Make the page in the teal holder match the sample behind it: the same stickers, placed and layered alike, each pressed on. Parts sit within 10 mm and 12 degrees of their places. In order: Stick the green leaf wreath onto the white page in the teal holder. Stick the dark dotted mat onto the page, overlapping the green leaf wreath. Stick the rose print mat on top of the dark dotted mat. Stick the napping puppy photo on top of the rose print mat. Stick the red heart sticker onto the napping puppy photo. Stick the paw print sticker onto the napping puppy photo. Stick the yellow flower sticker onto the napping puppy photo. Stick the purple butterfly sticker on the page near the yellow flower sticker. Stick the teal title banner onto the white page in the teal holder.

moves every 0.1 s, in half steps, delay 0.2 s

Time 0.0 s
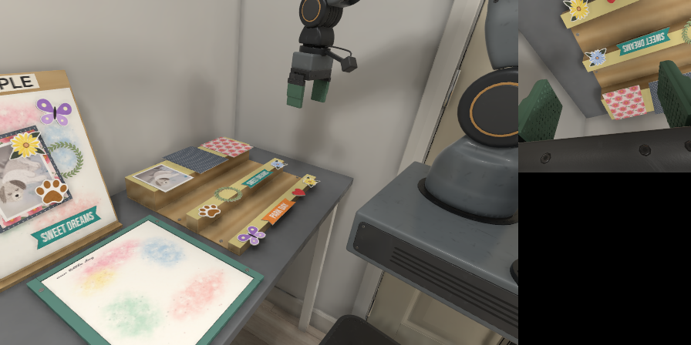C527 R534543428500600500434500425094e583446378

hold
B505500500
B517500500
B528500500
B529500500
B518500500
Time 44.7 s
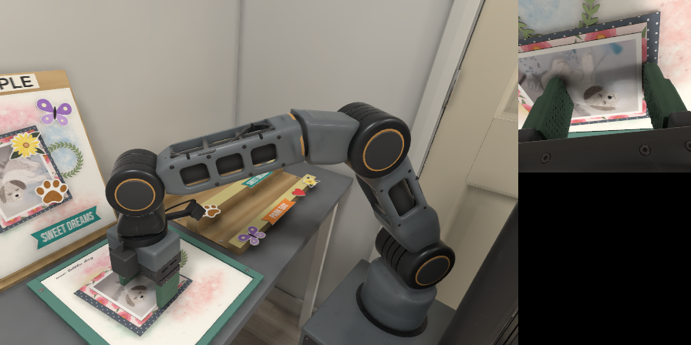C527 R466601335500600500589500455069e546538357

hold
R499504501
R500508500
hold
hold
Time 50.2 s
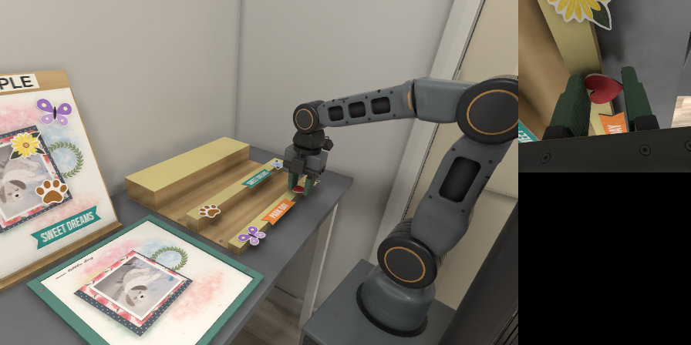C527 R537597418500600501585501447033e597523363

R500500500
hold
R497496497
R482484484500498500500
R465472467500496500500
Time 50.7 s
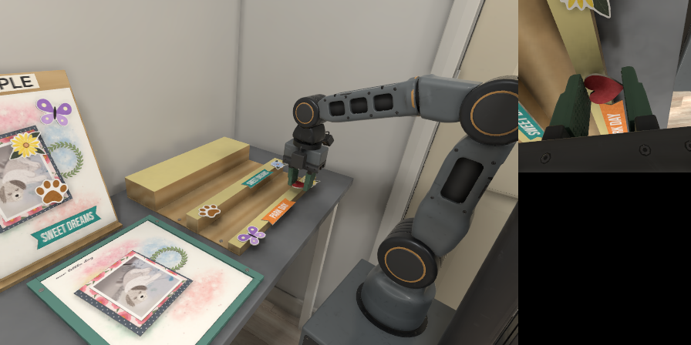C527 R536594417500600501585501447033e598523363

R445474448499494499500
R429482435497492500500
R420490428499492501500
R420496425499492501500
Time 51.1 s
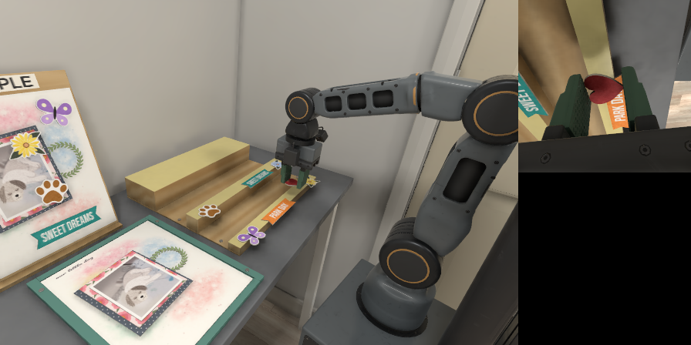C527 R529589410500600501586500449033e598523364

R418500423499492501500
R418502423499492501500
R418502423497492500500
R417502425497492500500
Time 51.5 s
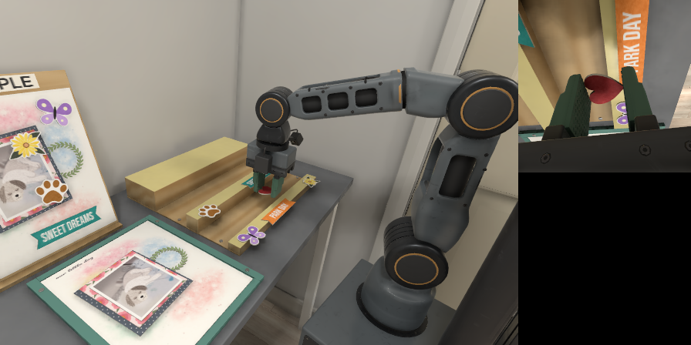C527 R509588392500600501590500456033e588523370

R417502425499492501500
R415502423499490501500
R417500422499490501500
R418502423499492501500
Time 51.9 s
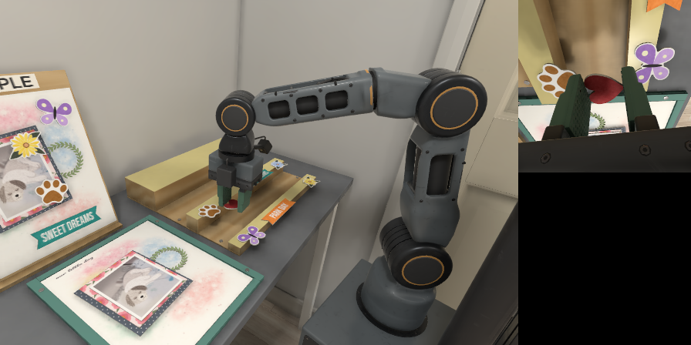C527 R494588378501600501592499460033e577524370

R417502425499492501500
R417502425499492501500
R417502425499492501500
R417502425499492501500
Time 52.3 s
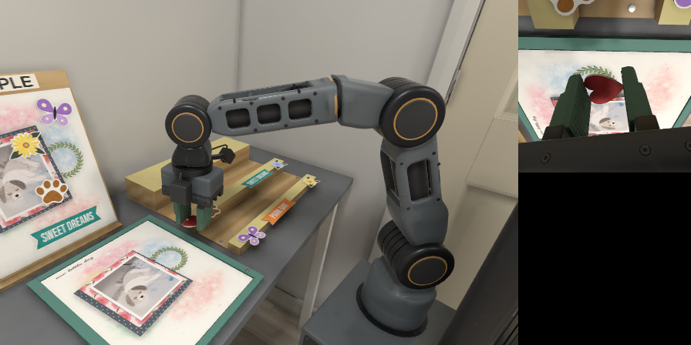C527 R476588361501600500594499467033e559529367

R417508425
R421516429
R436536442
R453552459
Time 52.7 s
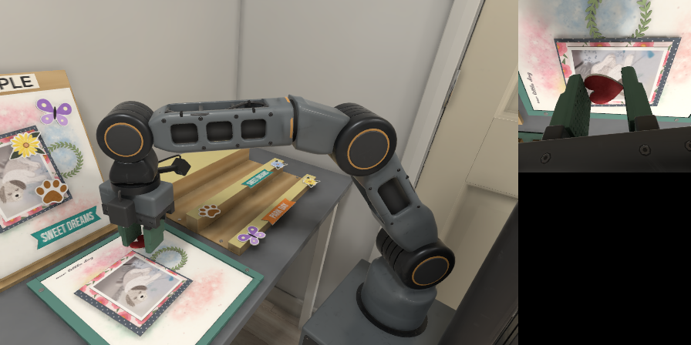C527 R458588344501600500596499472033e541541360

R473552476
R489544491
R497528500
R499514501
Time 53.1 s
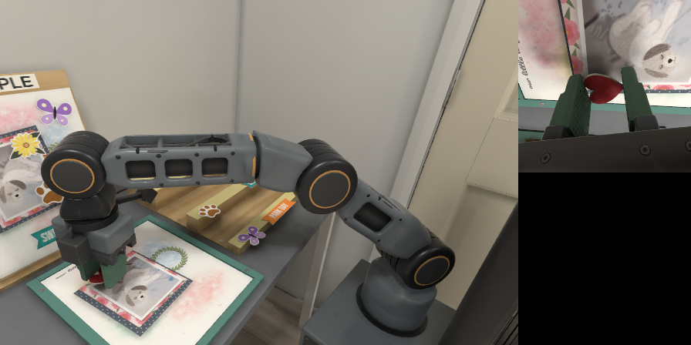C527 R448597334501600500596500472033e530554355

hold
hold
hold
R500500500500500500510
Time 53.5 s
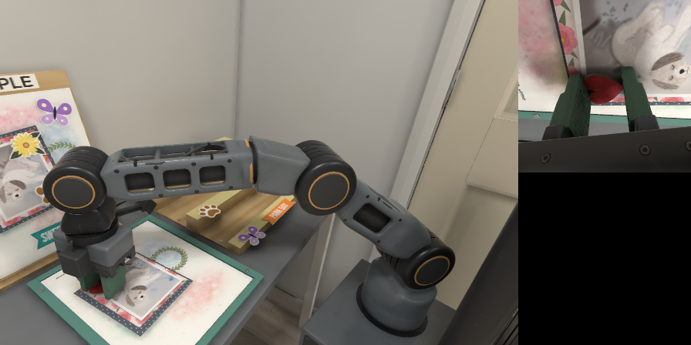C527 R448601334500600500596500472033e530554355

R500500500500500500508
hold
hold
R501496501
R501488501
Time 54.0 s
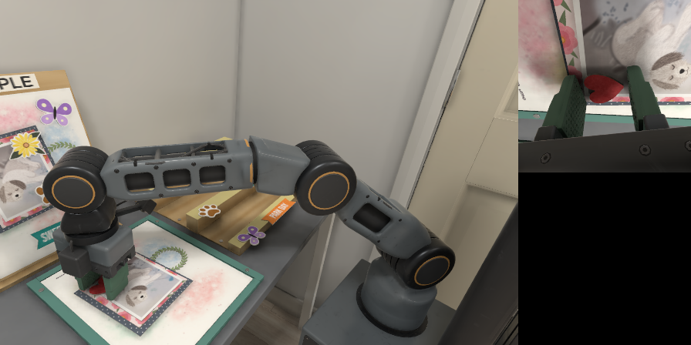C527 R448601334500600500596500472043e530554355

R500486500500500500496
hold
R500500500500500500496
hold
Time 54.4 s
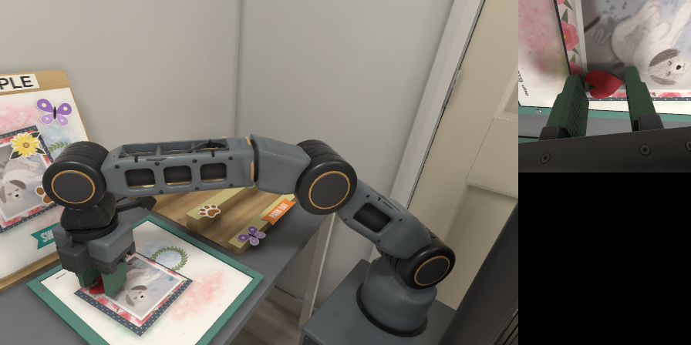C527 R448600334500600500596500472037e530554355

R500498500500500500496
hold
R500500500500500500496
hold
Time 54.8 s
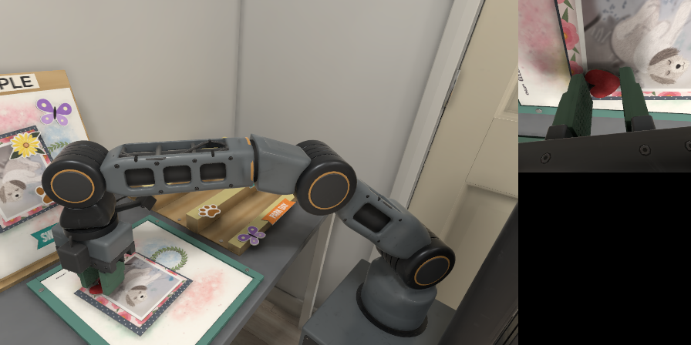C527 R448599334500600500596500472029e530554355

R500500500500500500496
hold
R500500500500500500496
hold
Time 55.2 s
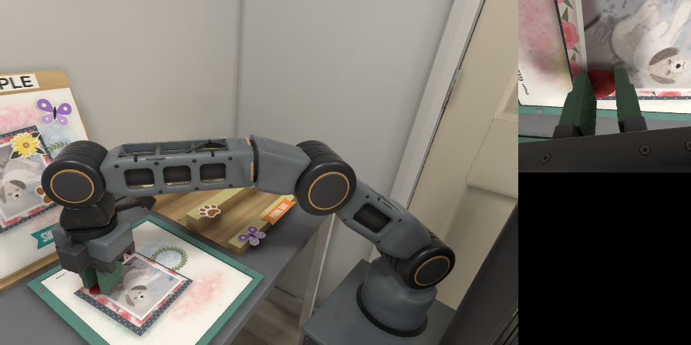C527 R448599334500600500596500472021e530554355

R501500501500500500497
hold
R500504500
R500512500
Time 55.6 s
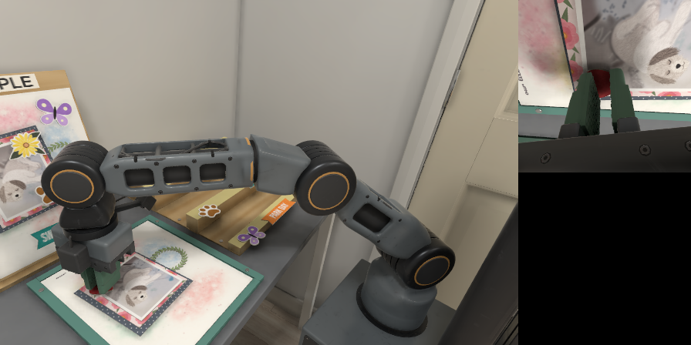C527 R448600334500600500596500472014e530554355

R500514500
R500508500
hold
hold
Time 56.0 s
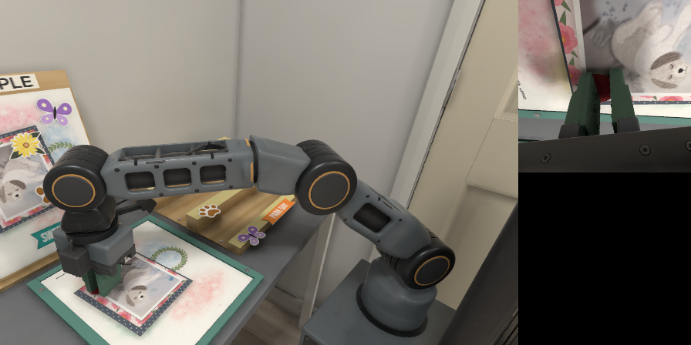C527 R448601334500600500596500472014e530554355

R500492500
R500478503500500500503
R506454508500502500500
R513438518500506500514
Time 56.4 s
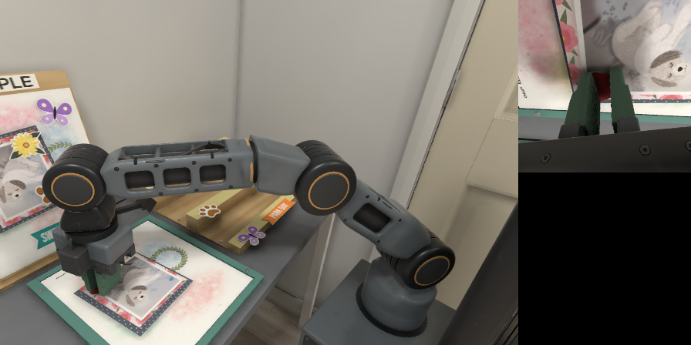C527 R448600334500600500596500472014e530554355

R530444541500510500500
R547460567500512500513
R558476581500512500500
R561490584500512500512
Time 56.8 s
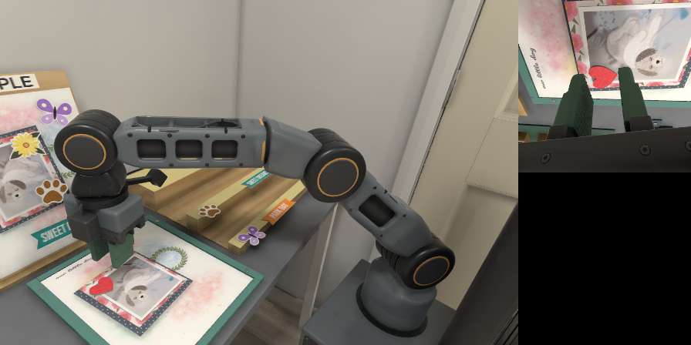C527 R452589341500600500594500466032e533550357

R561498584500512500500
R562500585501514499504
R562500585501514499500
R561500584501514499500
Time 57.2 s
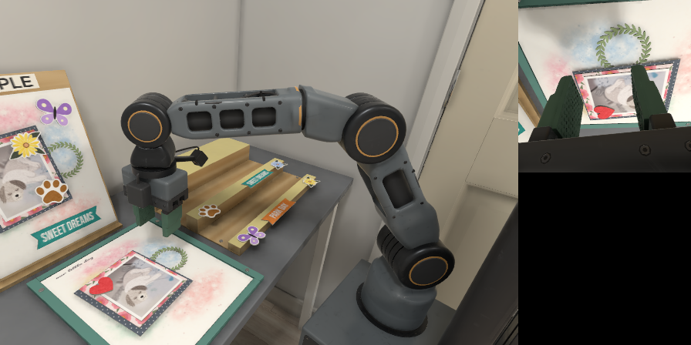C527 R467587362500600500590500456051e551533367

R555500578500512500500
R549504569500510500500
R538512552501506499500
R525516534501504499500
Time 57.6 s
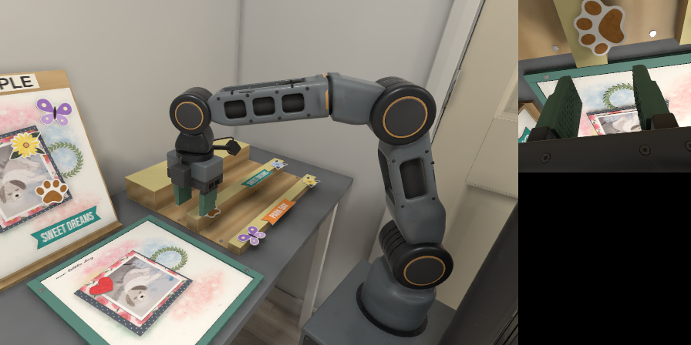C527 R478587377499600499586500449051e561529371

R511512517
hold
hold
hold
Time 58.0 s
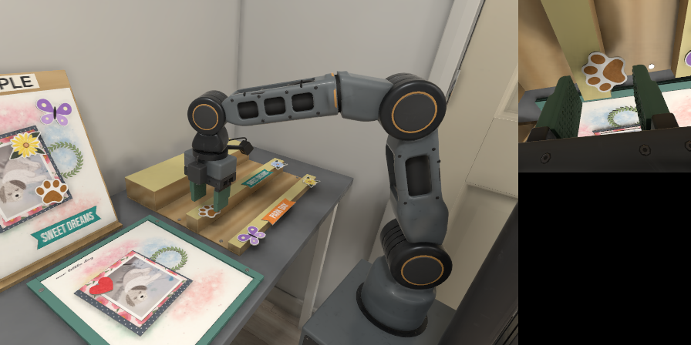C527 R483590383500600500585500447051e565527373

R500516500
R500532500
R500530500
R500518500
R500508500
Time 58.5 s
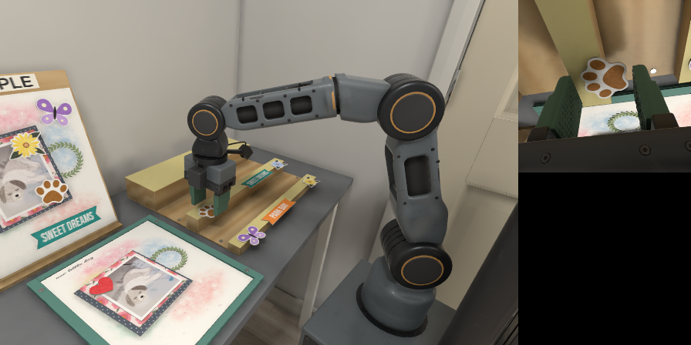C527 R483593383500600500585500447051e565527373

hold
R500502500499500499496
hold
hold
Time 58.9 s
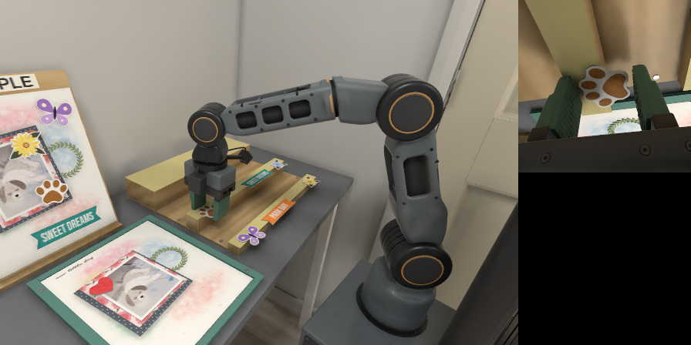C527 R483595383500600500585500447051e564527373

R501502499500500500496
hold
R500502500499500499496
hold
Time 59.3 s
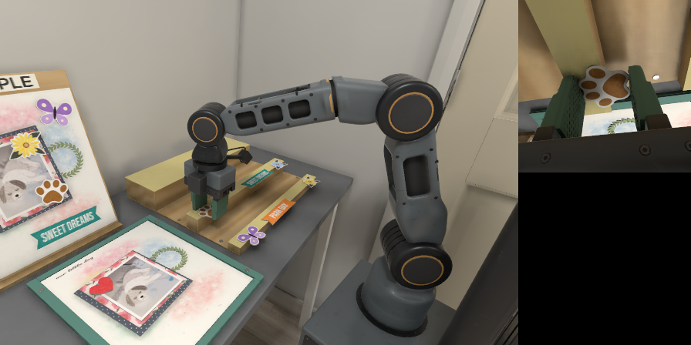C527 R483595383500600500585500447044e564527373

hold
R500498500500500500500
R500488500500500500506
R499476499
R499466496
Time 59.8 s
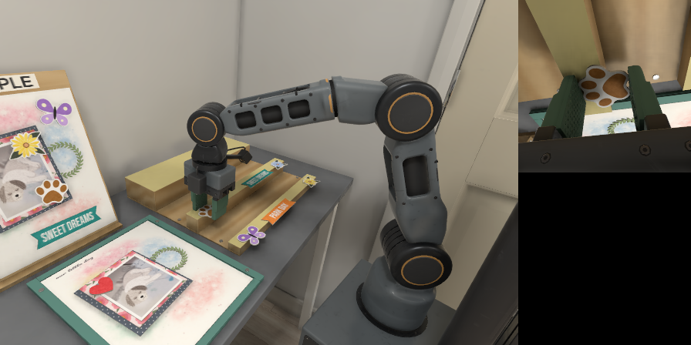C527 R483595383501600500585500447044e564527373

R497472494
R497486497
hold
hold
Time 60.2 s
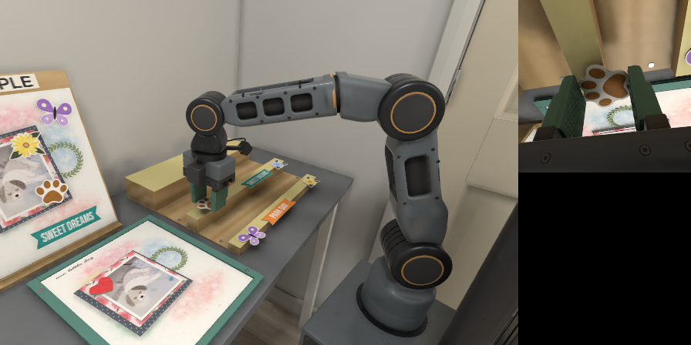C527 R482589382500600500585500447044e565527372

R494498475500504500500
R490498448500510500500
R485498425500514500500
R482498414500516500500
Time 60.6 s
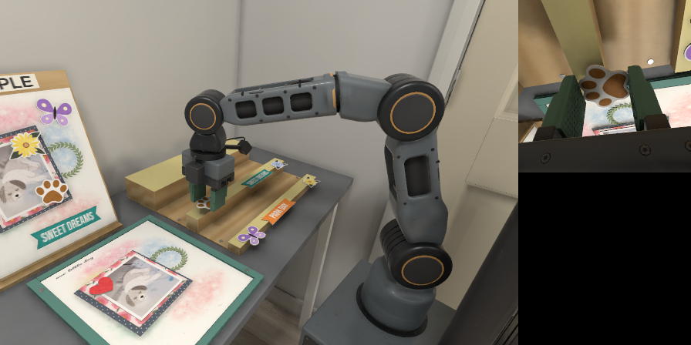C527 R482589381500600500584500446044e565527372

R479498405500516500500
R479498402499518501500
R480506401499518501500
R480516407499516501500
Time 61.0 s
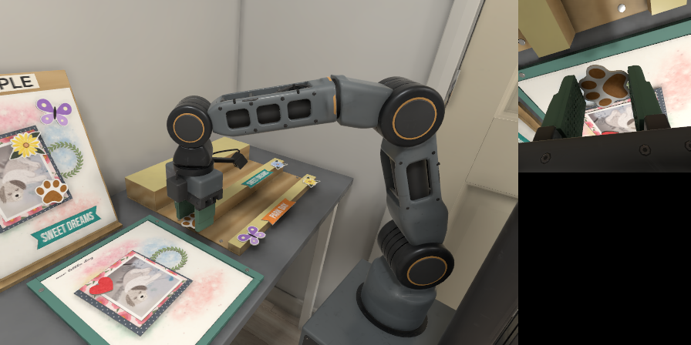C527 R477588360500600501576500435044e560529366

R485536428499512501500
R489550452
R494548475
R497538492499500499500
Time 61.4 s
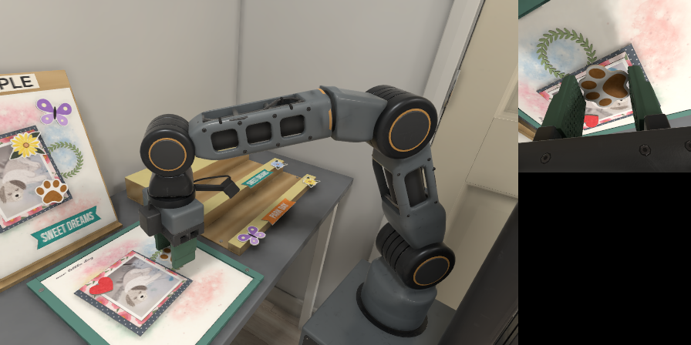C527 R474592343500600501569501428044e556531361

R500522500
R501512501
R501504501
hold
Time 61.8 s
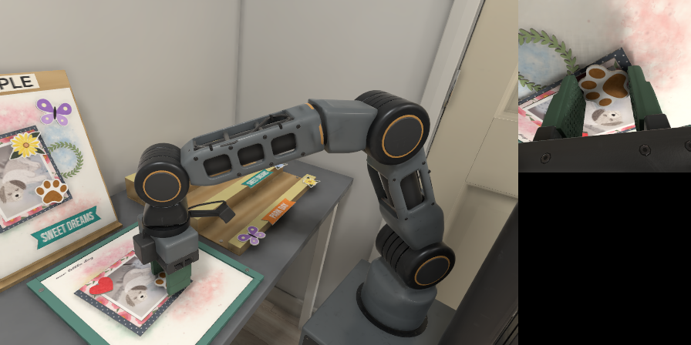C527 R473601340500600500569500427044e553533360

hold
hold
R500500500500500500510
R500500500500500500508
hold
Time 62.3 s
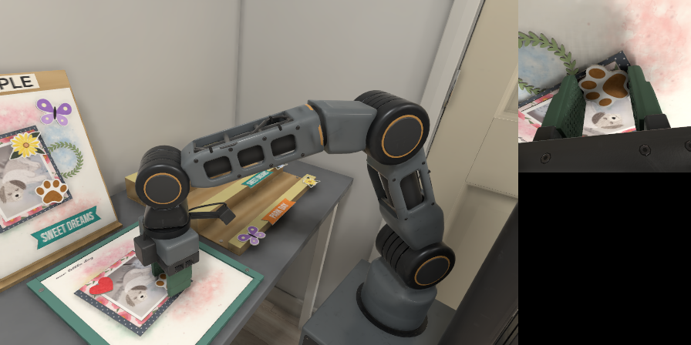C527 R473601340500600500569500427044e553533360

hold
R500496500
R500488500
R500488500500500500496
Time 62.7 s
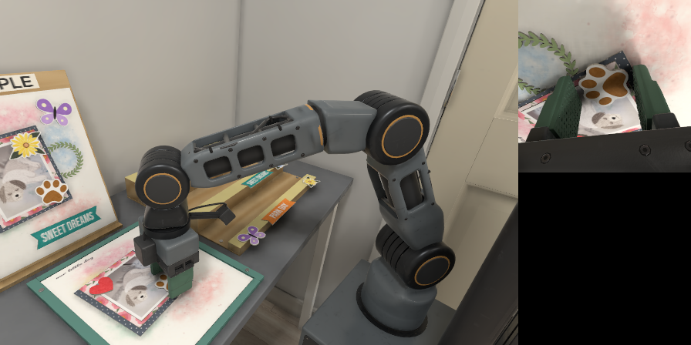C527 R473601340500600500569500427052e553533360

R500494500
R500498500500500500496
hold
R501500501500500500496
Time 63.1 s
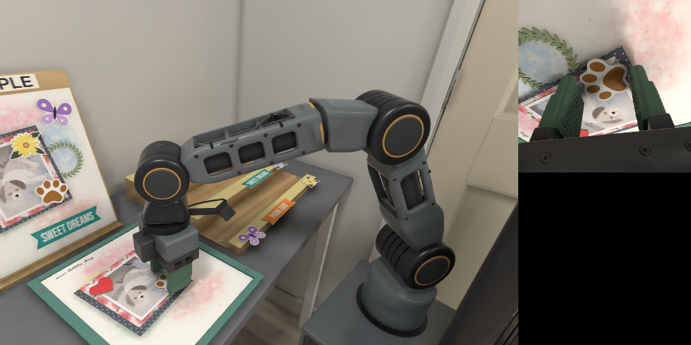C527 R473599340500600500569500427044e553533360

hold
R500500500500500500496
hold
R500500500500500500496
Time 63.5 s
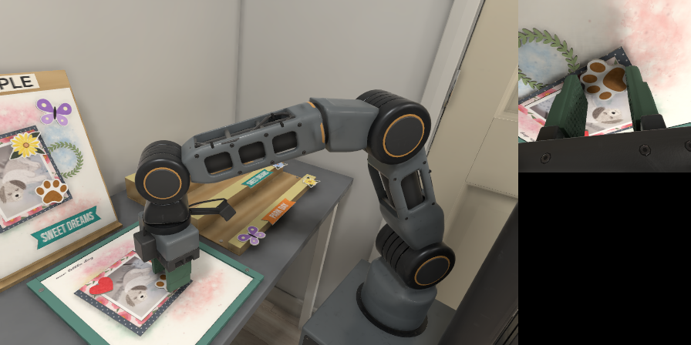C527 R473599340500600500569500427036e554533360

hold
R500500500500500500496
hold
R500500500500500500496
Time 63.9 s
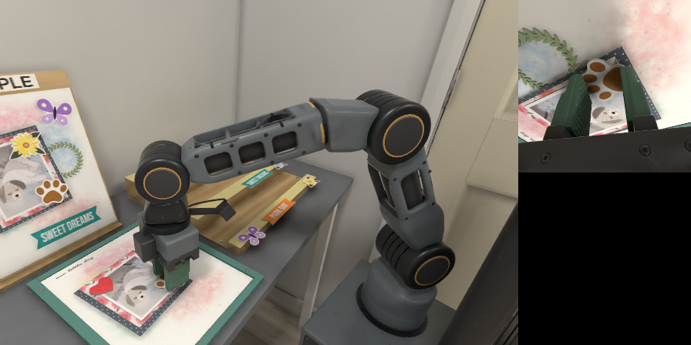C527 R473599340500600500569500427028e553533360

hold
R500500500500500500496
hold
R500500500500500500496
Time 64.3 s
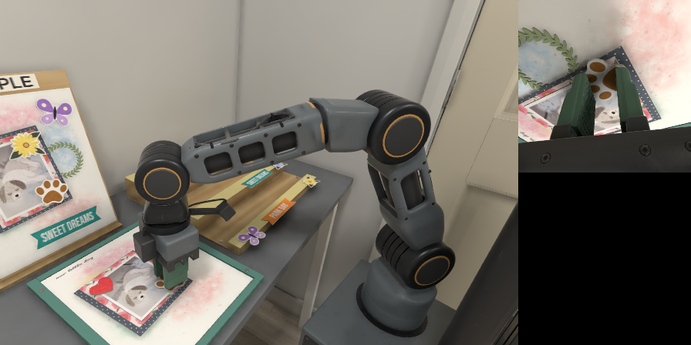C527 R473599340500600500569500427020e553533360

hold
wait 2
R500504500
R500512500
R500514500
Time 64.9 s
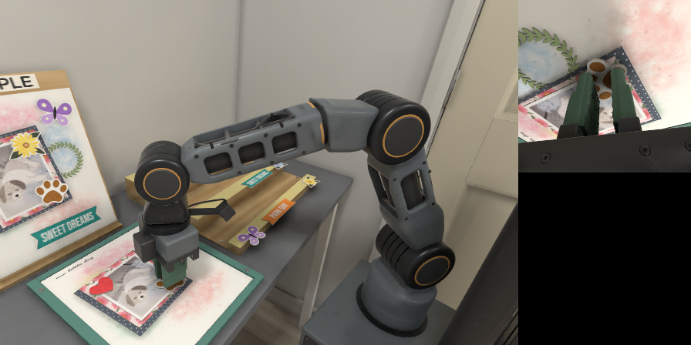C527 R473599340500600500569500427016e553533360

R501508501
hold
hold
R500490500
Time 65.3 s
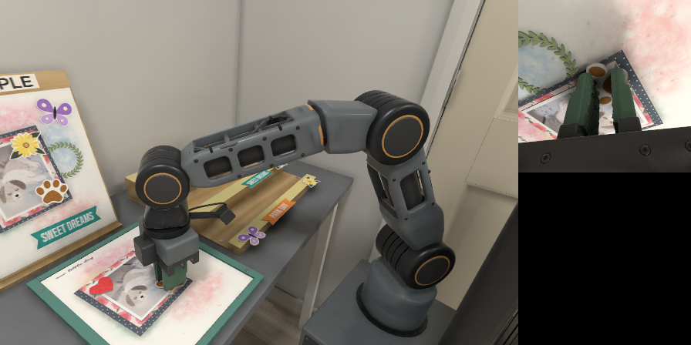C527 R473601340500600500569500428016e553533360

R501476501
R508454509
R517440523500500500503
R535448547500496500500
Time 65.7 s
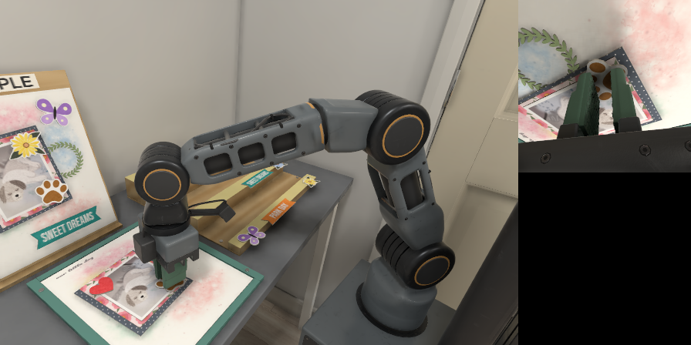C527 R473599340500600500569500427016e554533360

R554466568500494500509
R563482581500494500500
R566494584500494500506
R566500584501492499500
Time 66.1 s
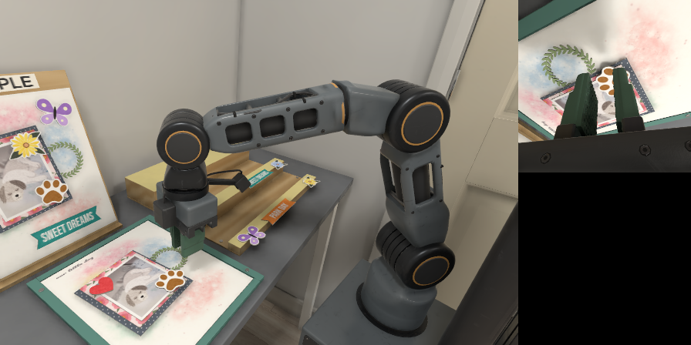C527 R481589349500600500571500429023e563528364

R566500584501492499506
R566500586501494499500
R566500586501494499506
R568500585501492499500
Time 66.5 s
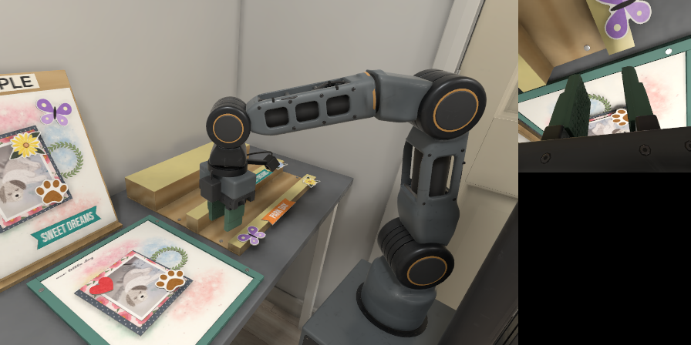C527 R495588367500600500574500433035e578524369

R568500585501492499505
R566500586501494499500
R566500586501494499500
R568500585501492499500
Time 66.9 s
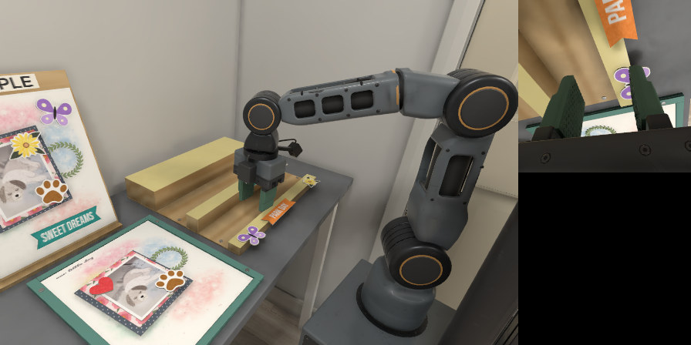C527 R509588386500600500578500437046e591523369

R568500585501492499500
R566502586503494500500
R566502586503494500500
R568500585501492499500
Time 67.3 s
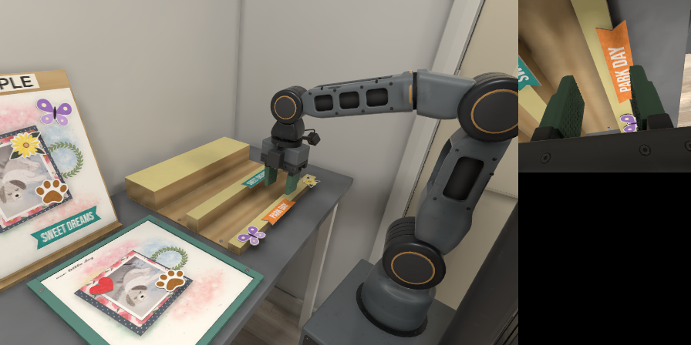C527 R525588407500600499581500442046e597523365

R568502585501492499500
R562508579501494499500
R552516569501496499500
R537528548
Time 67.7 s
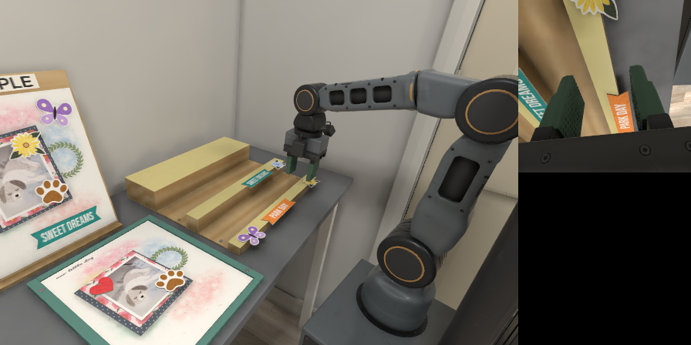C527 R538588423499600500584500445046e596523364

R523534528
R510522513
R501508504
hold
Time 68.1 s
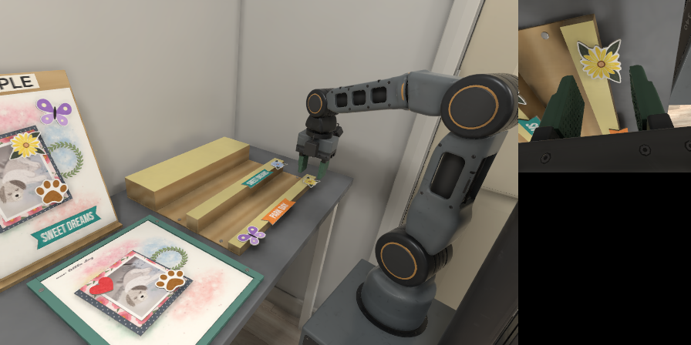C527 R546593433500600500585500447046e593523366

hold
R499516501
R497532503500498500500
R497530503
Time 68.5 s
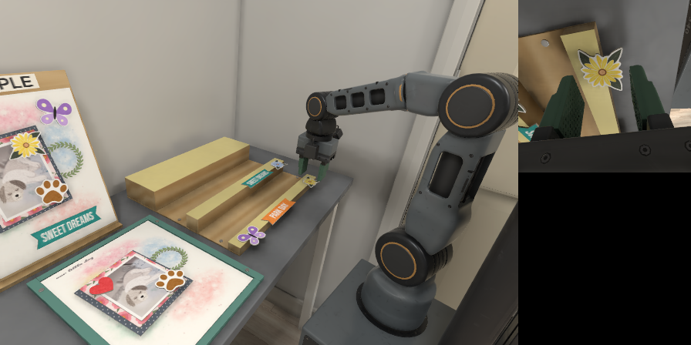C527 R546594434500600500585500447046e593523367

R497520500
hold
R500502500
hold
